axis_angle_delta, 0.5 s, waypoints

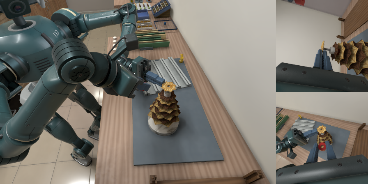R 581 -93 334, 36 62 -70, 87 -49 1, 23. L 608 22 247, 96 -28 0, 0 -1 -100, 3. Base. Camera 701 -381 635, -29 62 -73, 92 39 -4

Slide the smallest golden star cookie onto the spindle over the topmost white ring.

right position: 0.0 0.0 0.0; gripper: 2.0
left position: 0.0 0.0 -1.3; gripper: 0.6
base: 0.0 0.0 0.0
